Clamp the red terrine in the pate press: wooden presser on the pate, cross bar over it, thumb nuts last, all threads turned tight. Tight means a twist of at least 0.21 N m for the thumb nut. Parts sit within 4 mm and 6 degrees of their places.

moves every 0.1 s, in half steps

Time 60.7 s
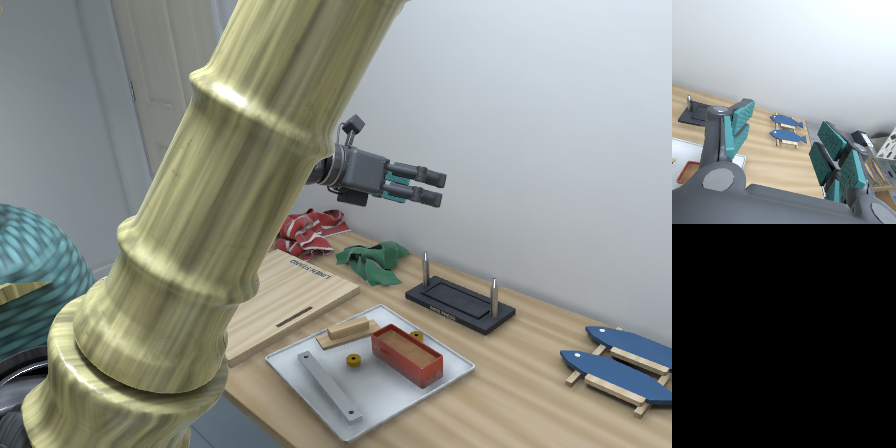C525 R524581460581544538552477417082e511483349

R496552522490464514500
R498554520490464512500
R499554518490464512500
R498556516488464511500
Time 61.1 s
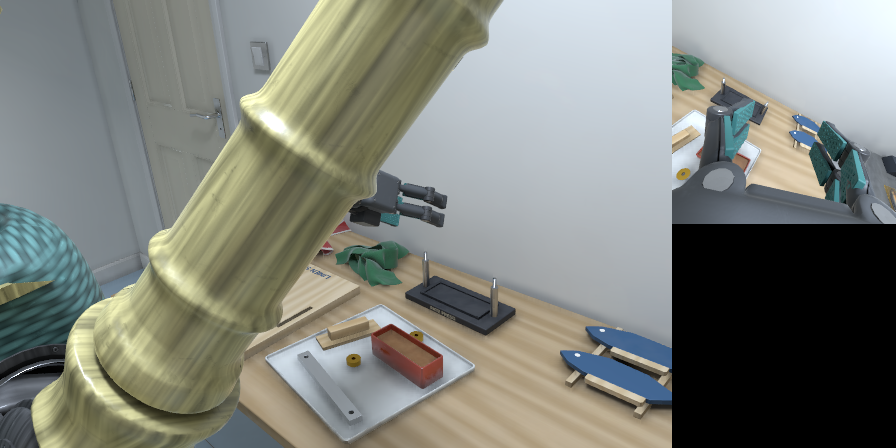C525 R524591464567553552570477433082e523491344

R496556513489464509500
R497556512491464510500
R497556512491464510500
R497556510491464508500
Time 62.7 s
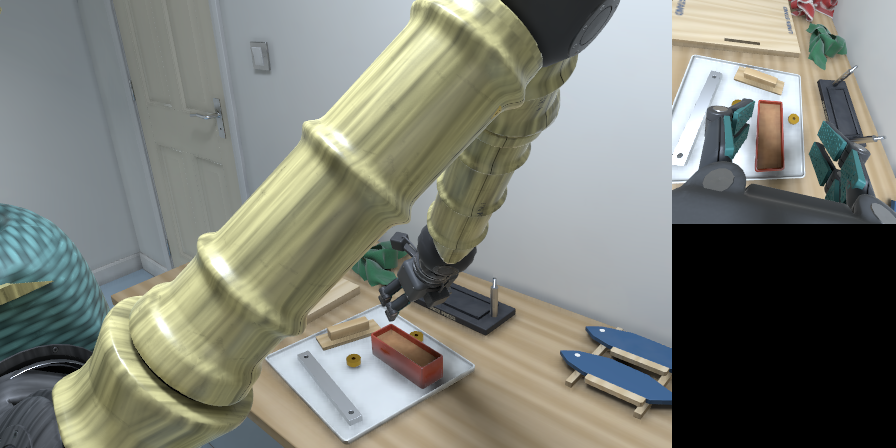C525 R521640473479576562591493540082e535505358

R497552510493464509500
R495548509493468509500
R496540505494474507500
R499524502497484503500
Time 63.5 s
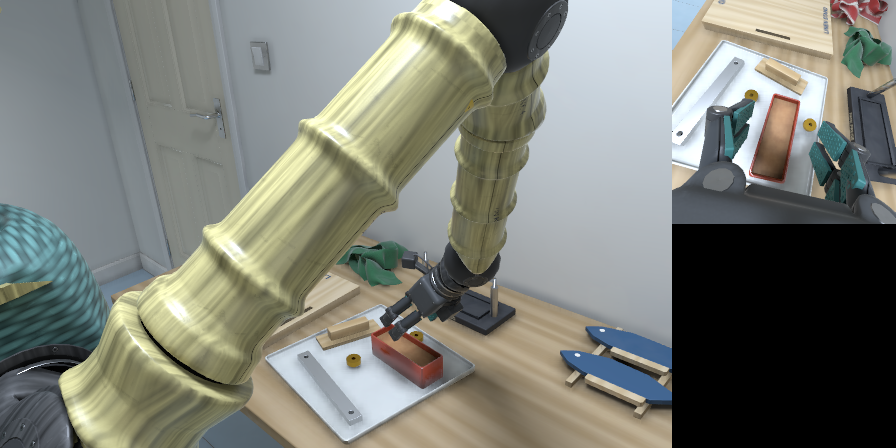C525 R521650475461577551580500560082e532509375

hold
R499498502
hold
hold
hold
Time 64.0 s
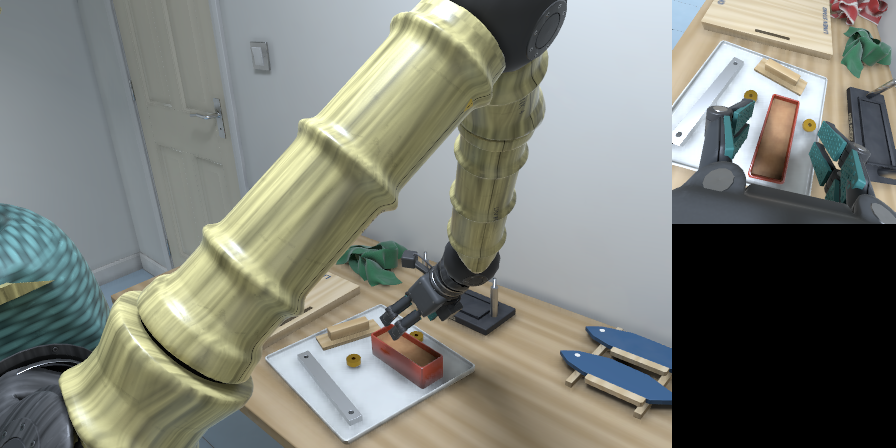C525 R521650475462577551580500560082e532509376

R490516512
R481536522
R478552527
R481558524
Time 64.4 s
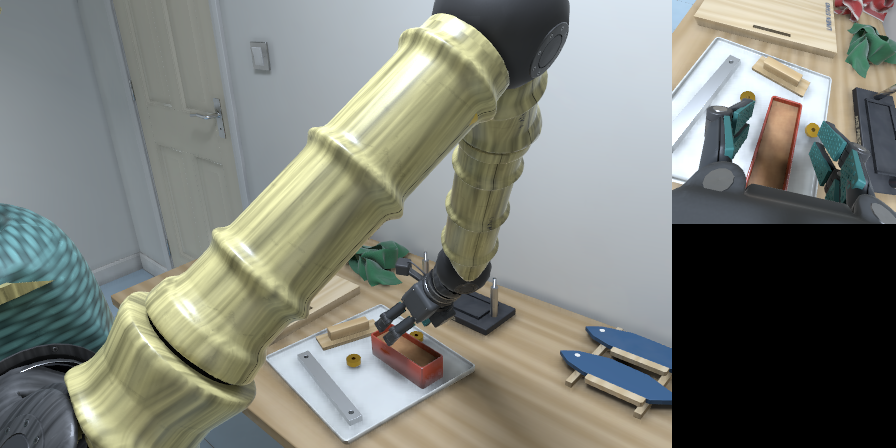C525 R518656479461577551580500560082e535515380

R482556518
R488552513
R493540509
R496526505
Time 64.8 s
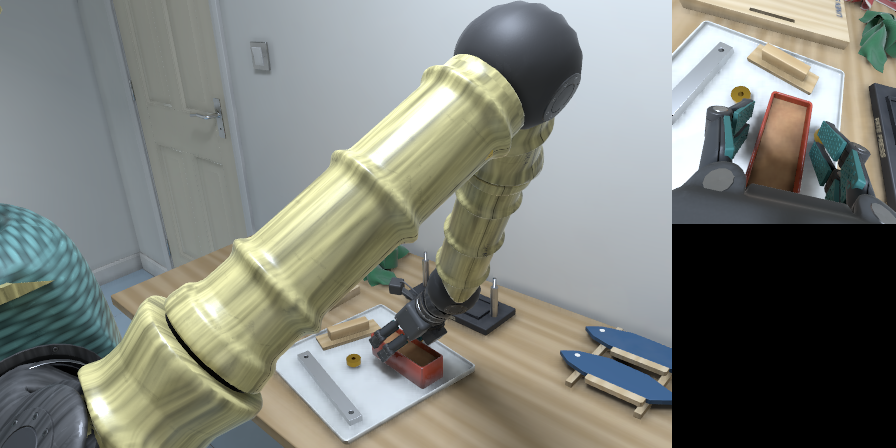C525 R515667482461577551580500560082e540525384

R497512503
hold
hold
R498500499500500500464
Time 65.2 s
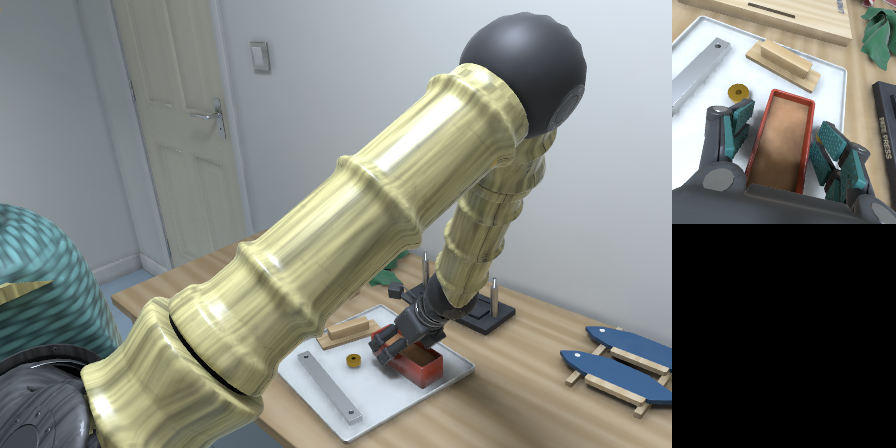C525 R515669483462577551580500560082e541527385

hold
R500500500
hold
hold
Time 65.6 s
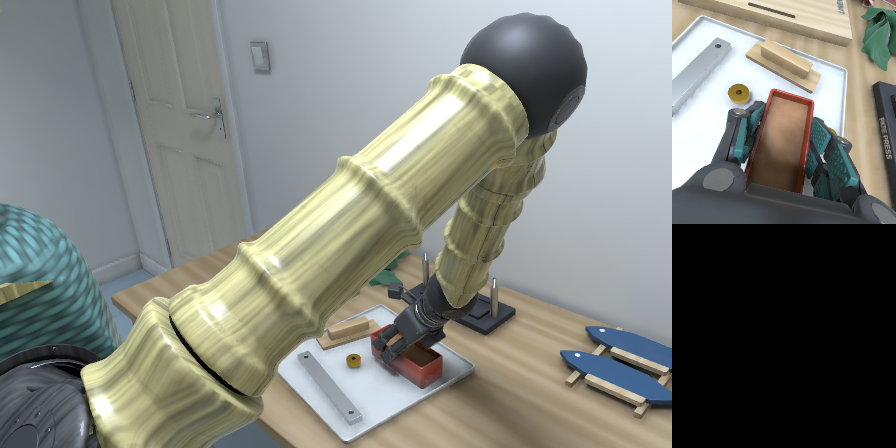C525 R515669483462577551580500560058e541527385

hold
R500470500
R502438501
R507408504500498500500
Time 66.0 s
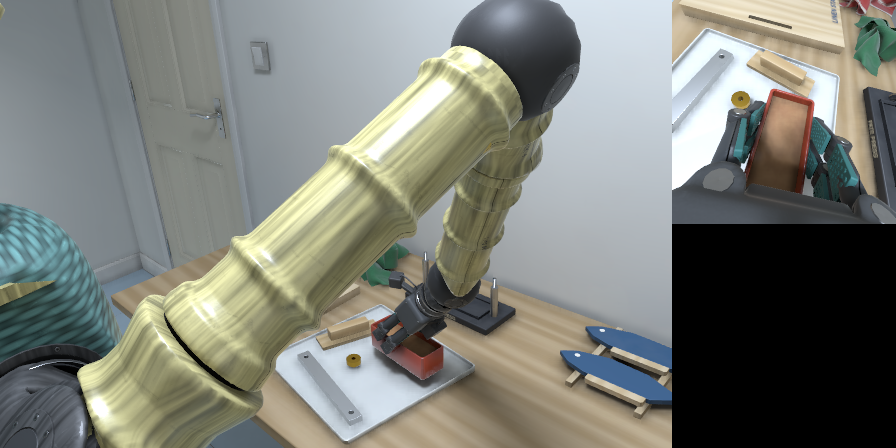C525 R515661483461576552580500560058e538522383

R514396508
R534402520498496499500
R554416530498494499500
R571440541500494500500
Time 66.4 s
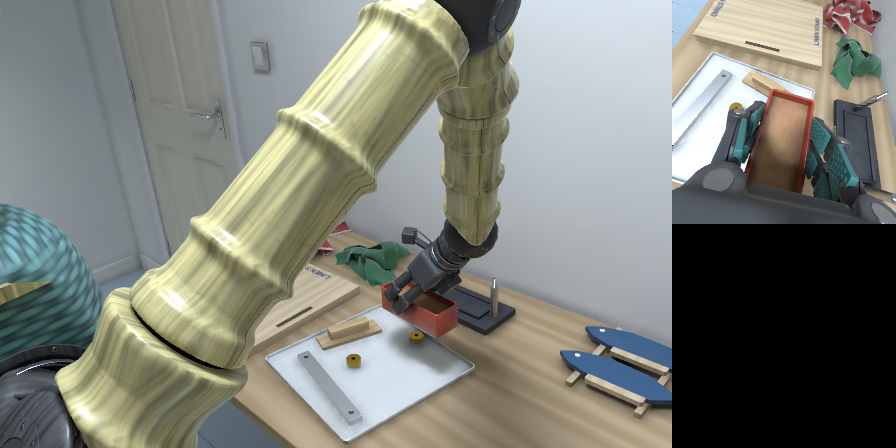C525 R523642488459577550578501563058e525507385

R584460549501496498500
R592482549501496498500
R588492548501496498500
R572498539
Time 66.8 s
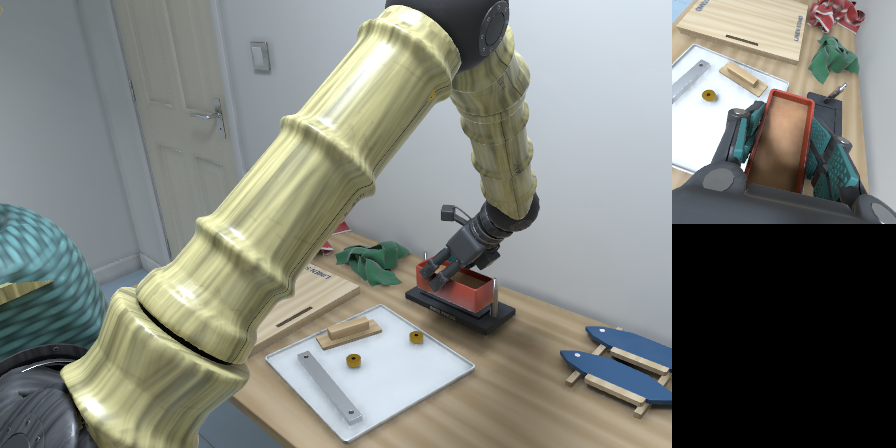C525 R542639498458577548576501565058e525511392

R550496529501498498500
R523496513
R507496504
hold
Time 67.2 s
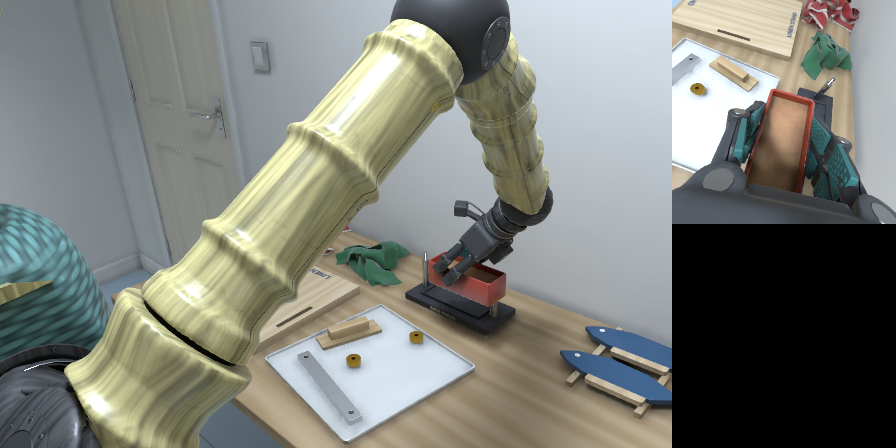C525 R547639501458577548575500566058e526515395

hold
R501494525
R503492555
R503494582
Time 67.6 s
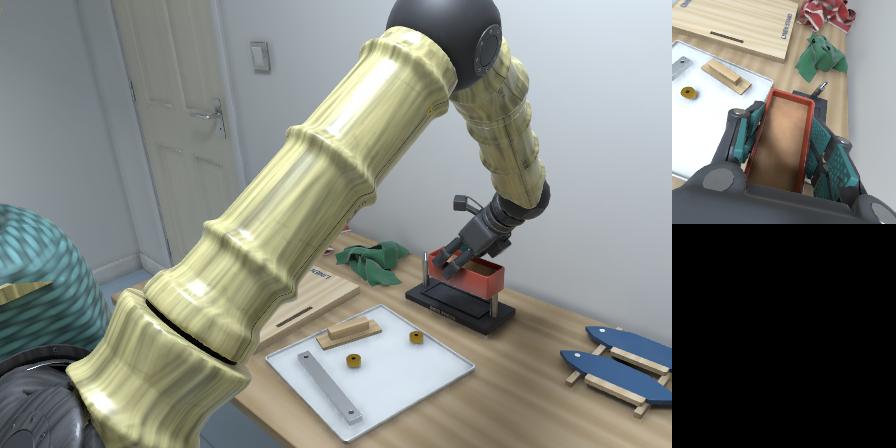C525 R548638506458577548575500566058e525517399

R502494594
R504498595
R505506591
R504536572
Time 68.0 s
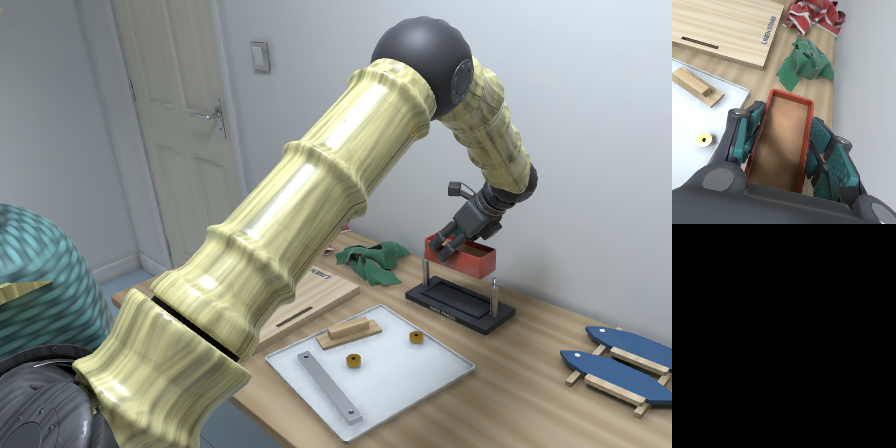C525 R548639528457577548575500566058e521528414

R503568549
R502588523
R503588505
R501574498
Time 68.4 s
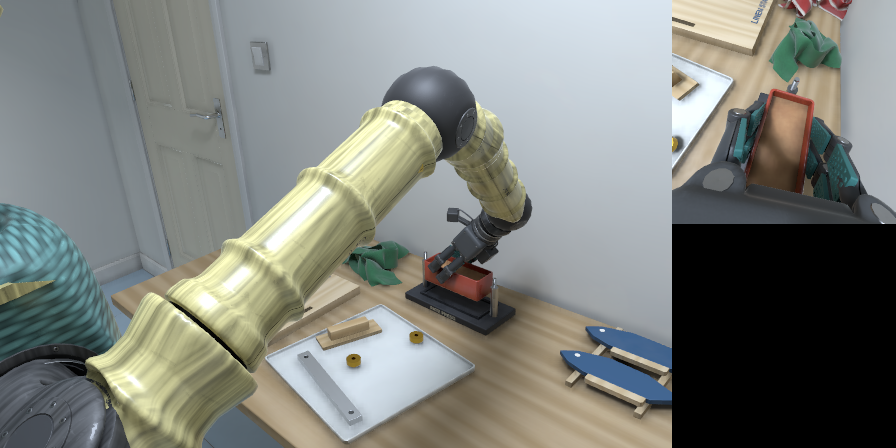C525 R549658533457577548575500566058e524543421

R499554496
R499536498
R499524498
R498514499
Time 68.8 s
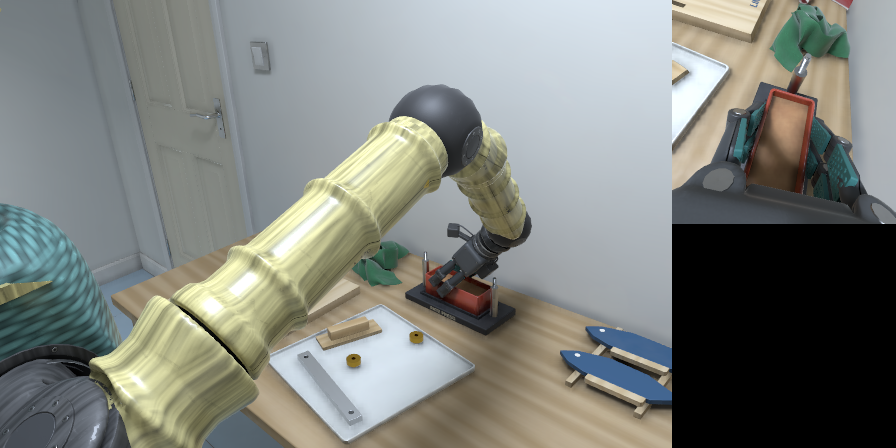C525 R549665533458577548575500566058e526548422

hold
hold
R500498500500500500500
hold
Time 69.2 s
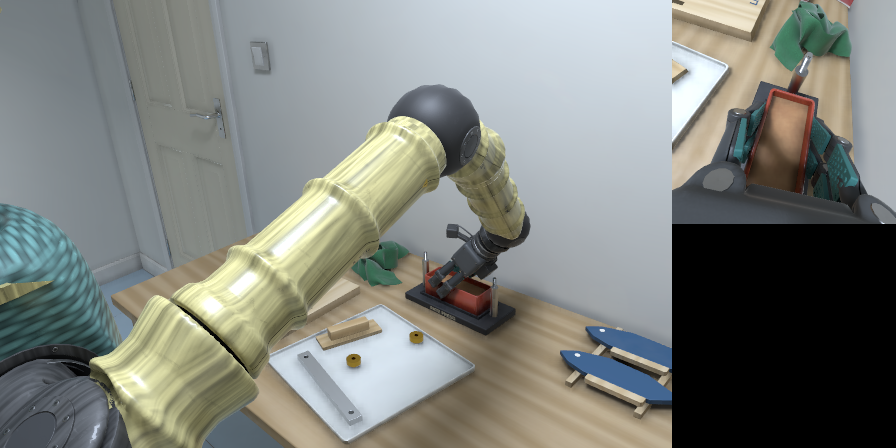C525 R549665533458577548575500566058e526548422

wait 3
R500496500
hold
hold
R500496500500500500520
R498500499
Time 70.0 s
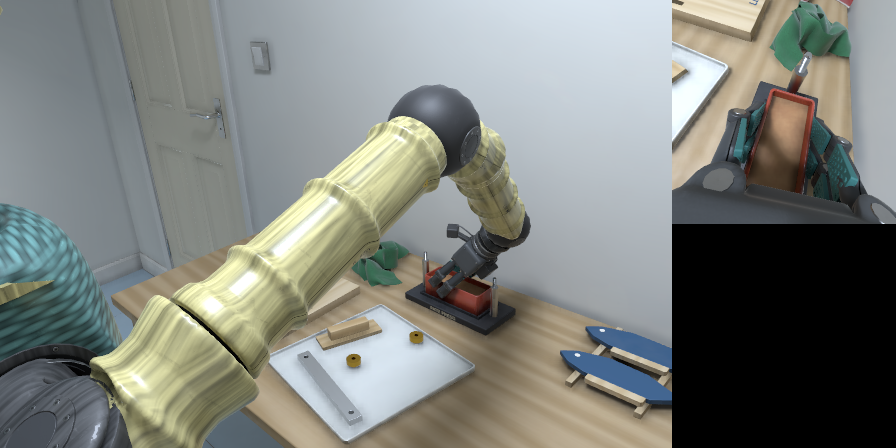C525 R549665533458577548575500566061e526548422

hold
hold
R500500500
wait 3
R500496500
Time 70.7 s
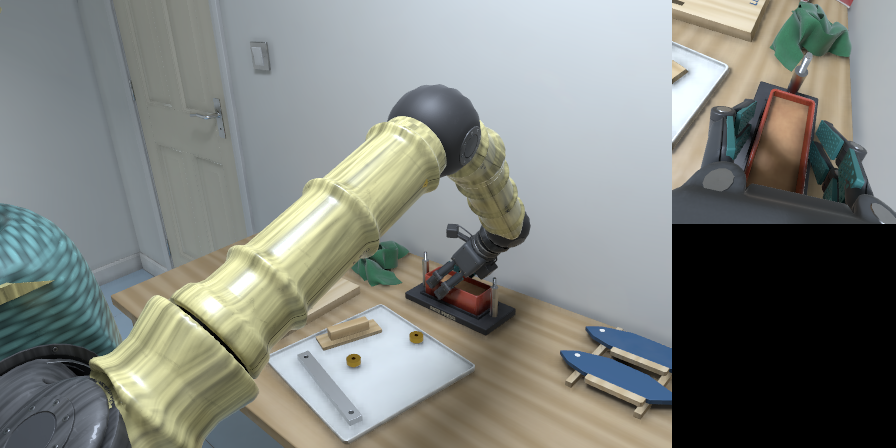C525 R549665533458577548575500566078e526548422

R500472500
R498446499500502500500
R492426498500506500500
R487424494500510500500
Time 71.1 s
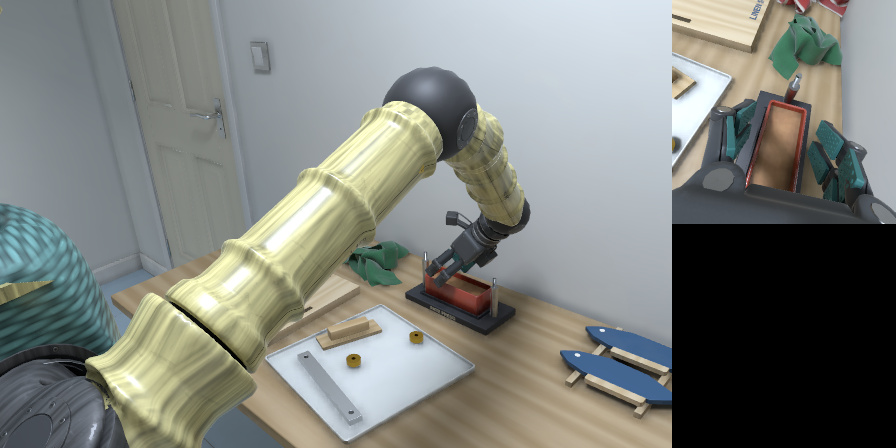C525 R548655533459577549577500564078e524541420

R481434493500520500500
R474448490499532502468
R465460486500538500500
R457468483500538500500
